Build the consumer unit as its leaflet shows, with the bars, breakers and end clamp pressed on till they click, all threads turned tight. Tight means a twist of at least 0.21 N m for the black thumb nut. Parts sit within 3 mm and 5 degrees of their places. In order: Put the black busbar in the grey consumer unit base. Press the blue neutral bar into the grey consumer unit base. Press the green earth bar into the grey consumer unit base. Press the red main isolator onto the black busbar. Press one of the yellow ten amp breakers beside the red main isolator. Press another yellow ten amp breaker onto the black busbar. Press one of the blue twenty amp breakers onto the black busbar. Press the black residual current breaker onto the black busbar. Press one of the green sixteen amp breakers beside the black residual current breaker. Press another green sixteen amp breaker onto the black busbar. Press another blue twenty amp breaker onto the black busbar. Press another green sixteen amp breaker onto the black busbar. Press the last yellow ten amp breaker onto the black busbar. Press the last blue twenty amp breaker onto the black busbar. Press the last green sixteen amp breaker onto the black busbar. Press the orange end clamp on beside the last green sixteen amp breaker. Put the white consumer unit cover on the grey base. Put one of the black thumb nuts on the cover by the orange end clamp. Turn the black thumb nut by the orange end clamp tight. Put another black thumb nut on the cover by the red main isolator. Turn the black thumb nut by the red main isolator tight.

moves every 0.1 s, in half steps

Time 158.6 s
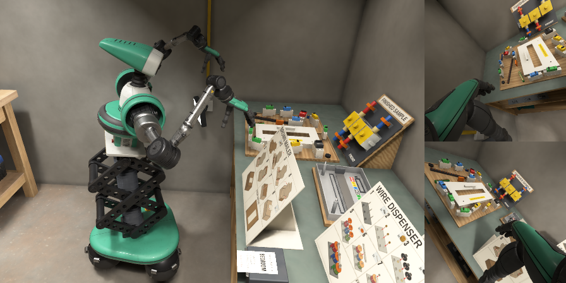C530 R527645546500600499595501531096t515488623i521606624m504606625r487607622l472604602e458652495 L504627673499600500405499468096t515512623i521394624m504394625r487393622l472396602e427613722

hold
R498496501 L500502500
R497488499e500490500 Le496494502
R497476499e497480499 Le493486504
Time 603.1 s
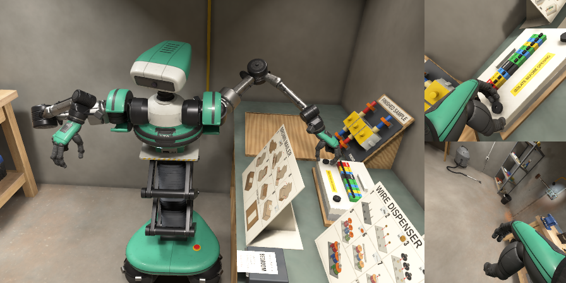C530 R376656490500600500442500418055t515512624i524582625m506582625r490541566l479539560e326645552 L627682538500600501407500536041t515481624i524426625m506426625r490460566l479461559e556609612

L503500501500392500500
L503500501500386500500
L502500499501382502500
L502502499502380504500
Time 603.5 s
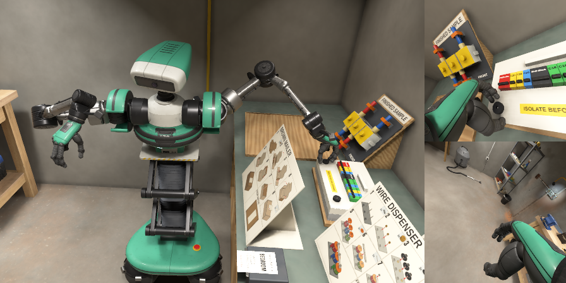C530 R377656490500600500442500418055t515512624i524582625m506582625r490541566l479539560e326645552 L628682538501600499407500463041t515481624i524426625m506426625r490460566l479461559e564608598

L500502500502380504500e548526406
L500502500502380504500
L499502498500380504500e534534413
L498504501500386504500e520518411
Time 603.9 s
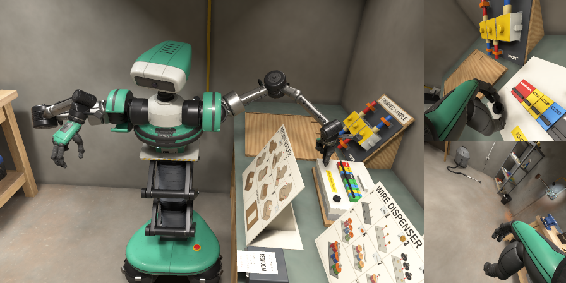C530 R377656490500600500442500418055t515512624i524582625m506582625r490541566l479539560e326645552 L628682538500600500475500403041t515481624i524426625m506426625r490460566l479461559e573614580

L498502501501398502500e507502416
L500500500501420502500e500500430
L500500500500456500500
hold
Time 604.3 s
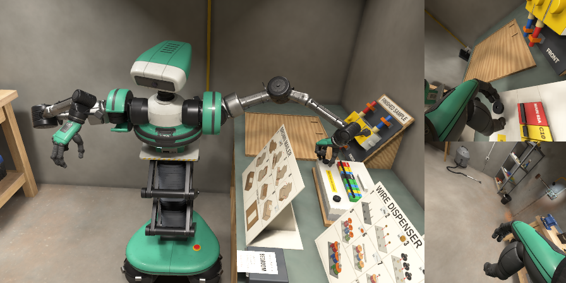C530 R377656490500600500442500418055t515512624i524582625m506582625r490541566l479539560e326645552 L628682538500600500529500404041t515481624i524426625m506426625r490460566l479461559e574615566

hold
hold
Lt500496500i499504500m501503500
Lt500490500i499510500m501509500e496494493
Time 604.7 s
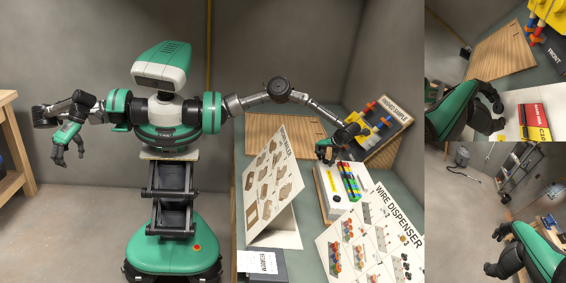C530 R377656490500600500442500418055t515512624i524582625m506582625r490541566l479539560e326645552 L628683538500600500531500405039t516481624i524426625m506426625r490460566l479461559e574615567

Lt500492499i499504500m500503500
L500498500t499500500i500501500
Lt499498500i500503500m500503500
Li501505500
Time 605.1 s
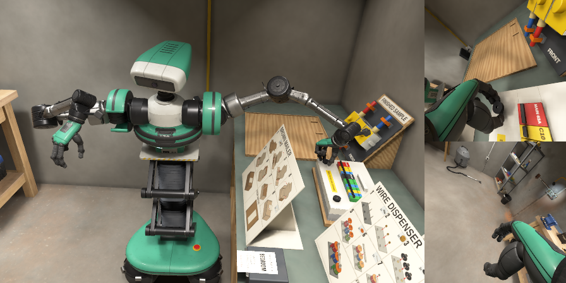C530 R377656490500600500442500418055t515512624i524582625m506582625r490541566l479539560e326645552 L628682538500600500531500405029t515475624i523432625m506431625r490460566l479461559e573614566

L500500500t500496500
Lt501491498i499505499m500503499
Lt502478492i498511496m499509496r500500497l500500498
Lt502479493l501500497
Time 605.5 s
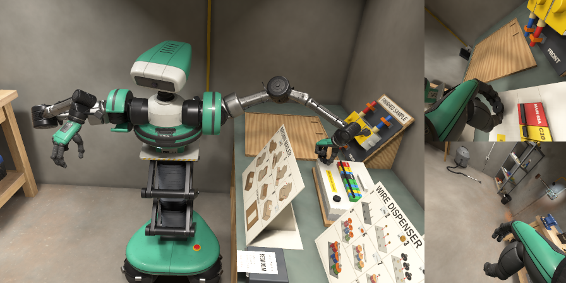C530 R377656490500600500442500418055t515512624i524582625m506582625r490541566l479539560e326645552 L628683538500600500531500405019t515469623i524435625m506436624r490460564l478461558e573614566

Lt502480493i498513496m499509497r500500497
Lt503481494r500500497l501499498
Lt503482494m500507497r500500497l500500498
Lt502483495i499511497m500506498l500500498
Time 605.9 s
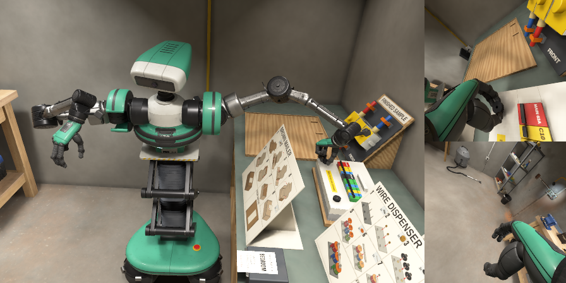C530 R377656490500600500442500418055t515512624i524582625m506582625r490541566l479539560e326645552 L628683538500600500531500405018t514470624i523435625m506437624r490460561l479460555e573614566

L500498500500508500500t502485495i499510497m500505498r500500497l500500498e494488496
L500500500500538500500t502487497i499509498m500504499l500499498e484468504
L500500500499570498500t502489497i499508498r500499497l500499498
L498500501499596498500t502490497m500503499l500499498
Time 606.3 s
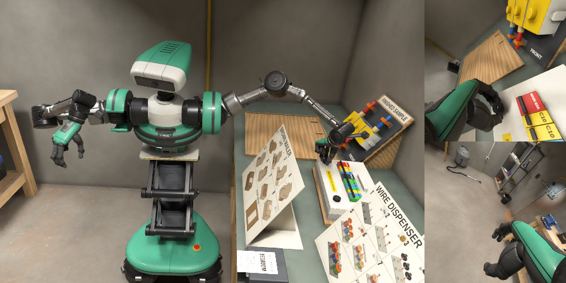C530 R376656490500600500442500418055t515512624i524582625m506582625r490541566l479539560e326645552 L628683538500600500499500400019t515470624i524435626m506436624r490459558l479459553e570609567

L501500502499608498500
L501500502500614500500r500499499l500499499
L500500500499616498500t501488497m500504499
L500500500499618498500t501484495i499510497m500505498r499499499
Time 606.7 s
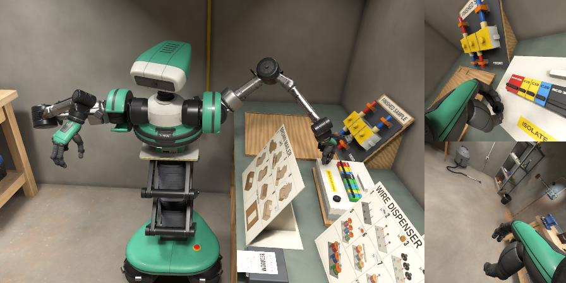C530 R376656490500600500442500418055t515512624i524582625m506582625r490541566l479539560e326645552 L628683538500600500427500432019t515470624i524435626m506437624r490458557l478458551e563599580

L499500498499620498500m500506498r499499499
L499500498499620498500t502483495i498511497
L497500499497616499500t502484496r500499499
L497500499497604499500
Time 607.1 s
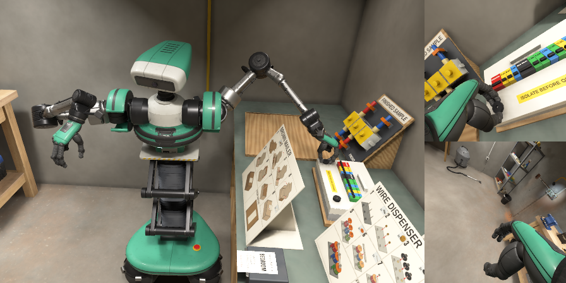C530 R377656490500600500442500418055t515512624i524582625m506582625r490541566l479539560e326645552 L627683539500600500400500498019t514469624i524435626m506436625r490458556l478458551e556598599

L499500498499594498500t502487496i499510497r500499500
L498500496499588498500t502489497i499509497m500505498
L498498496499584498500t501492498i499508498m500504499
L498498496500582500500t501493498
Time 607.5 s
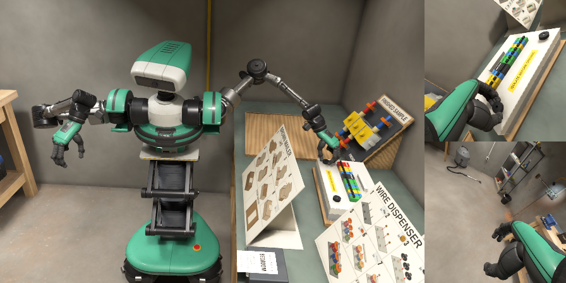C530 R377656490500600500442500418055t515512624i524582625m506582625r490541566l479539560e326645552 L628683539501600501422500563019t514470624i524435626m506436625r490457556l478458551e555610614

L499498498500586500500
L499498498498594501500
L499498498498600501500t502493498m500503499
L499498498500610500500i499507498
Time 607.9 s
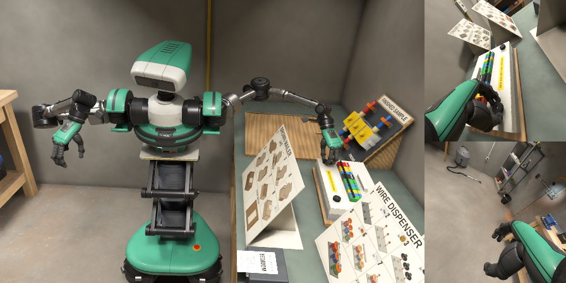C530 R377656490500600500442500418055t515512624i524582625m506582625r490541566l479539560e326645552 L628683539500600500477500597020t514471624i524435626m506436625r490457556l478458551e562632619

L499498498499618498500
L501498497499622498500t502491498
L501498497499620498500t502489498i499507498m500504499
L501498497501606497500t502488497i499508498m500504498e547498391
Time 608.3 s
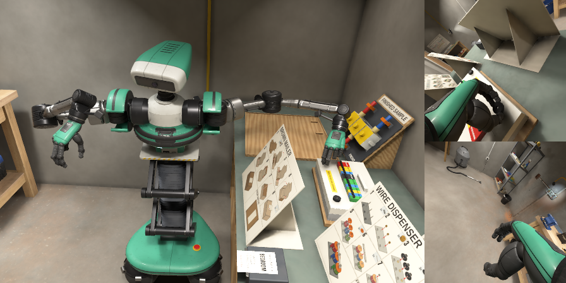C530 R377656490500600500442500418055t515512624i524582625m506582625r490541566l479539560e326645552 L628683538500600500556500583020t515471624i523436626m506437625r490457556l478458551e574642601

L499498498501586497500t501488497
L499500498502550499500t500490497i499507498m500502499
Lt500492498i499506498m501501500
Lt499493498m501500500
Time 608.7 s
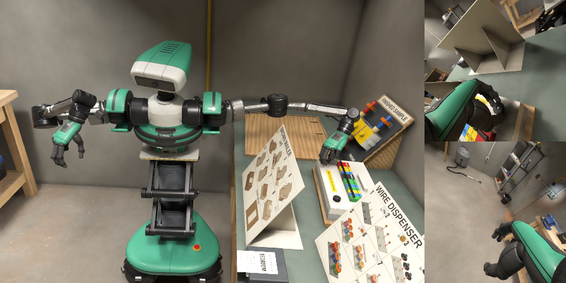C530 R377656490500600500442500418055t515512624i524582625m506582625r490541566l479539560e326645552 L628683538500600500579500562020t515471624i523436625m506438625r490457556l478458551e578641589

L500498500502500499500i500505499
Lt499494499i500504499
Lr500501501l501501501
Lt500495499i499503499r500500501l500500501
Lt500498500i500501500r500499500l500499500
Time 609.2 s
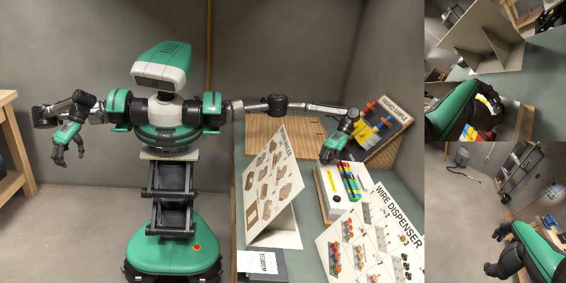C530 R377656490500600500442500418055t515512624i524582625m506582625r490541566l479539560e326645552 L628683538500600500579500562022t515473625i524435626m507437625r490457556l478458551e578641589

L500500500t500501500i500499500m500499500r500499499l500499499
Lt500501500i500499500m500498500r500500499
Lt500502500i500498500m500497500
Lt500502500i500497500m500497500
Lt500506500i500493500m500493501r500501502l500501501
Lt500507500i500492500m500492501r500500504l501503503
Lt500505500r500501504l500501503
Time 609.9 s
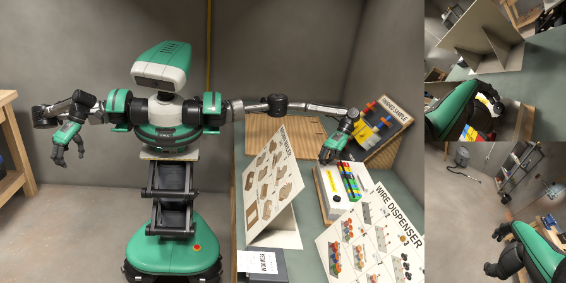C530 R377656490500600500442500418055t515512624i524582625m506582625r490541566l479539560e326645552 L628683538500600500579500562035t515478625i524428626m507429625r490458558l478459552e578641588

Lr500502507l501502505
hold
Lr500501504l500500503
Lr500500502l500500502
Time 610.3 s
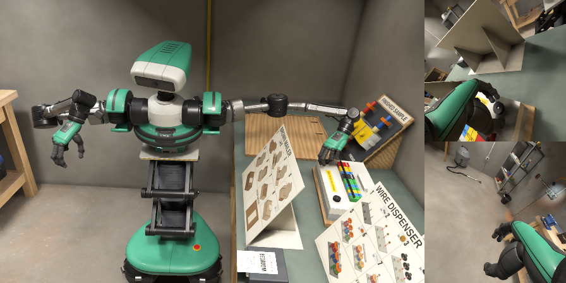C530 R377656490500600500442500418055t515512624i524582625m506582625r490541566l479539560e326645552 L628683538500600500579500562040t515480625i524425626m507426626r490460564l479461557e578641589

Ll500500502
L500498500500492500500r500500501
L500498500500464500500
L499498503500432500500
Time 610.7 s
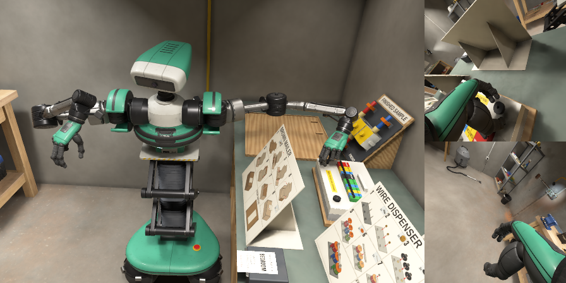C530 R377656490500600500442500418055t515512624i524582625m506582625r490541566l479539560e326645552 L628683538500600501568499573040t515481625i524425626m507426626r490460566l478461559e577641591

L497496504498406501500m500499500
L496496505499390503500
L495496503499382503500
L496498502498382501500
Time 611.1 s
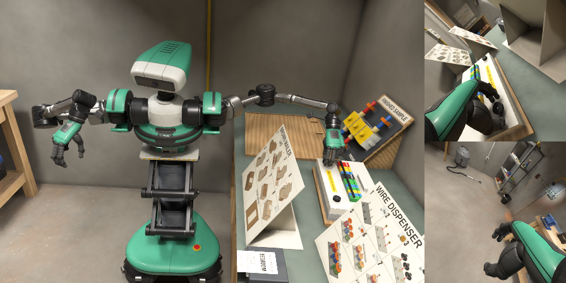C530 R377656490500600500442500418055t515512624i524582625m506582625r490541566l479539560e326645552 L628683539500600501499499600040t515481625i524425626m507425626r490460566l478461559e568638612

L497498499498386501500e439420556
L497498499498392501500
L496498497500402500500
L496498497500414500500
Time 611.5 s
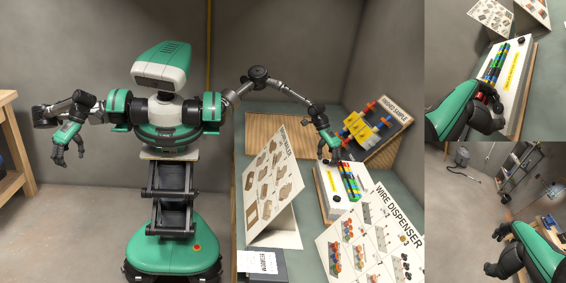C530 R377656490500600500442500418055t515512624i524582625m506582625r490541566l479539560e326645552 L627682539500600501433499574040t515481625i524425626m507425626r490460566l478461559e557618618

L496500497500420500500e477410455
L499500498498420501500e492446462
L501500497498420501500e507482474
L502500499498414501500e526512480
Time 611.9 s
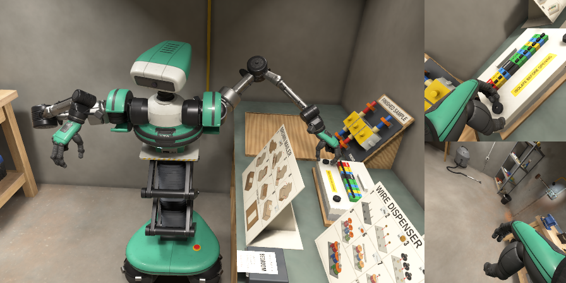C530 R377656490500600500442500418055t515512624i524582625m506582625r490541566l479539560e326645552 L627682538500600500404499527040t515481625i524425626m507425626r490460566l478461559e555605610

L502502499501400502500e541526470
L502498499501386502500
L502500499501380502500
L502500499501380502500
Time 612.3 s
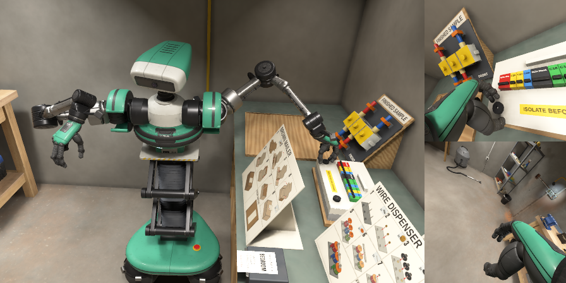C530 R377656490500600500442500418055t515512624i524582625m506582625r490541566l479539560e326645552 L628682538500600499412500452040t515481625i524425626m507425626r490460566l478461559e563608600

L500502500502380504500
L500504500502380504500e547534411
L500504500502380504500
L500504500502386504500e529530416
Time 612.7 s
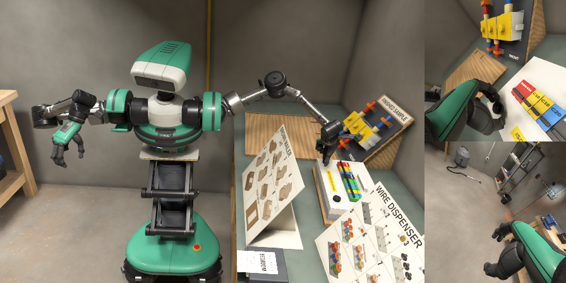C530 R377656490500600500442500418055t515512624i524582625m506582625r490540566l479539560e326645552 L628682538500600500477500403040t515481625i524425626m507425626r490460566l478461559e572614582

L498504501500398504500e512510418
L498500501501420502500e500496430
L499498498500456500500
hold
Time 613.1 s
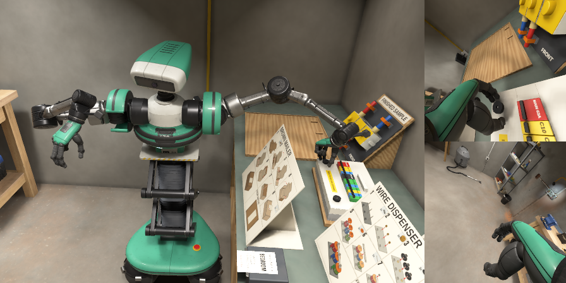C530 R377656490500600500442500418055t515512624i524582625m506582625r490541566l479539560e326645552 L628683538500600500523500403040t515481625i524425626m507425626r490460566l478461559e574615569

hold
L500500500500500500500t500498500i499503500m500502500e498496496
Lt500494500i499507500m500506500e496492493
hold
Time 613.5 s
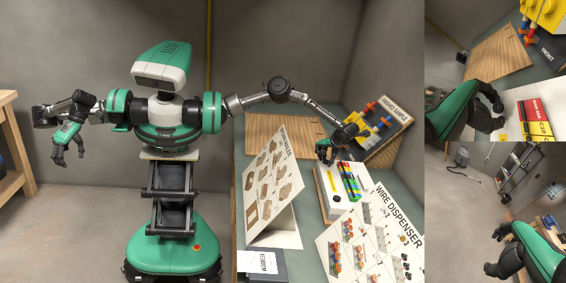C530 R377656490500600500442500418055t515512624i524582625m506582625r490541566l479539560e326645552 L628683537500600500523500403033t515477625i523430626m507429626r490460566l478461559e574615568

Lt500495500i500507500m500506500
Lt500495500i500505500m500506500
L500498500500506500500t500498500i500502500m500502500
L500500500500532500500t501490497i499507498m499505498r500500499e487474505
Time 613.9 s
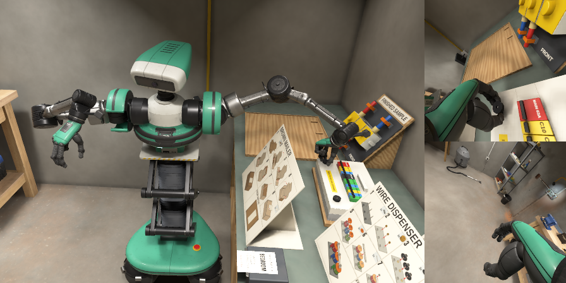C530 R377656490500600500442500418055t515512624i524582625m506582625r490541566l479539560e326645552 L628683538500600500522500402024t515473625i524433626m507434626r490460566l478461559e573614568

L500500500499562498500t501485495i499509497m499506497r500500497l501500497
L498498501499586498500t500492498i499506498m500504498
L499498503499598498500t501489497i499508498m500505498r500500497
L501498502499606498500t501482494i499512496m500509496r500500497l501499498
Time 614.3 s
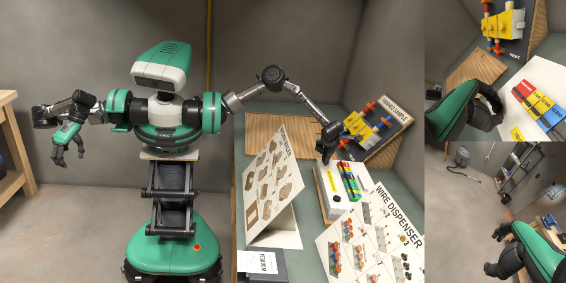C530 R377656490500600500442500418055t515512624i524582625m506582625r490541566l479539560e326645552 L628683538500600500460500408021t516470624i523435625m506435625r490460562l479461556e568605575

L501498502499608498500t502478492i499513496m500510496l501499498
L500498500499610498500t502476491i498513496m500510496r500500497l500500498
L498498501499614498500t502476491i498513496m499511496r500500497l500500498e464492597
L497498499499616498500t502477491i498512496l500500498
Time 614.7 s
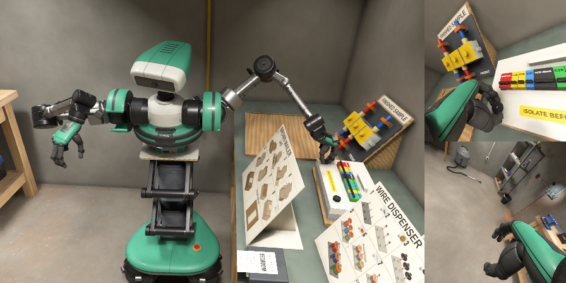C530 R377656490500600500442500418055t515512624i524582625m506582625r490541566l479539560e326645552 L627683538500600500407500464019t516469623i524435625m506435625r490460559l479460553e561599591

L500498500499616498500t502479492m499510496r500499497l500499498
L500498500499606498500t501481493i498511496m500509496
L499498498499596498500t501483495i499510497m500508497l500499499
L499496498499592498500t500485495i499509497m501507497r499499499l500499499e495568574
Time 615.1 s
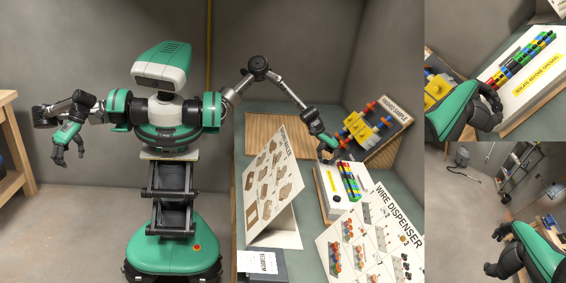C530 R377656490500600500442500418055t515512624i524582625m506582625r490541566l479539560e326645552 L627683538499600500404499527019t515469623i523435625m505435625r490459557l479459552e555604608

L500496500499590498500e510616580
L500496500499590498500t501486495r499498499e518636567
L499496498499592498500t502484495
L501496497499596498500t502480493i498511497m499510496
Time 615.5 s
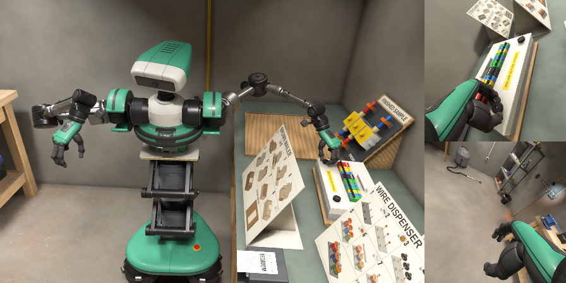C530 R377656490500600500442500418055t515512624i524582625m506582625r490541566l479539560e326645552 L628684539499600500445499583020t515470623i524436625m507435625r490457556l478458551e558628621

L501496497499602498500t503477492i498512496m499511496
L501496497499610498500
L501496497499616498500m500510496
L503496496499618498500t502478492i498511496m500509496
